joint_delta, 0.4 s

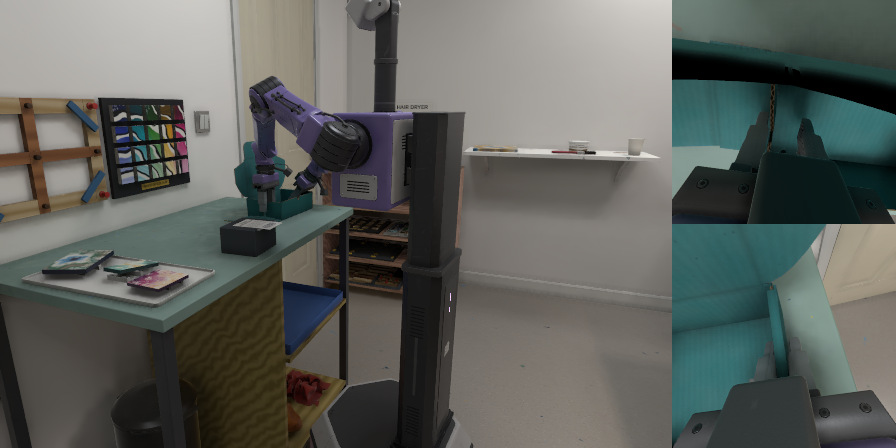R joints 107 63 52 122 -124 -59 93, 546 -250 30, 65 1 -76, 6 -100 3, 15. L joints 120 -12 38 72 -15 -66 70, 519 -48 40, 0 0 -100, 2 -100 0, 36. Torso joints 740. Base. Camera -459 1161 383, 48 -84 -26, -87 -50 0

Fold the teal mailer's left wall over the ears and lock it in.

R494488496490498497503495 L605602510599525451499464 T496
